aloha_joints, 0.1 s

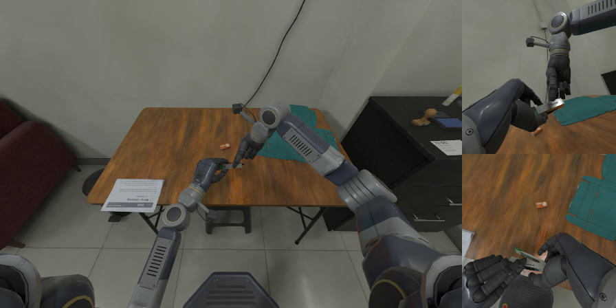R joints 24 64 -63 80 67 -90 67, 505 -18 156, -47 48 -74, 82 -7 -57, 27, tips 15 18 125, 15 76 126, 6 43 74, -10 40 66, -21 39 60. L joints 5 -11 -16 106 86 -18 -70, 491 19 153, 65 -57 -50, -58 5 -81, 6, tips 16 -30 124, 16 -57 125, 6 -45 63, -10 -43 56, -22 -42 51. Torso joints 530. Base. Head 0 48. Camera 112 0 639, 67 0 -75, 0 -100 0
[0.080, -0.192, -0.280, 1.858, 1.506, -0.313, -1.222, 0.06, 0.016, -0.030, 0.124, 0.016, -0.057, 0.125, 0.006, -0.045, 0.063, -0.010, -0.043, 0.056, -0.022, -0.042, 0.051, 0.412, 1.121, -1.107, 1.405, 1.176, -1.566, 1.171, 0.28, 0.015, 0.018, 0.125, 0.015, 0.076, 0.126, 0.006, 0.043, 0.074, -0.010, 0.040, 0.066, -0.021, 0.039, 0.060, 0.530, 0.000, 0.000, 0.000, 0.001, 0.838]

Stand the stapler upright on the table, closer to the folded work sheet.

[0.080, -0.192, -0.280, 1.858, 1.507, -0.314, -1.223, 0.00, 0.018, -0.042, 0.121, 0.018, -0.045, 0.121, 0.006, -0.045, 0.063, -0.010, -0.042, 0.056, -0.021, -0.042, 0.051, 0.403, 1.172, -1.070, 1.358, 1.202, -1.589, 1.127, 0.28, 0.015, 0.018, 0.125, 0.015, 0.076, 0.126, 0.006, 0.043, 0.074, -0.010, 0.040, 0.066, -0.022, 0.039, 0.059, 0.530, 0.000, 0.000, 0.000, -0.002, 0.839]
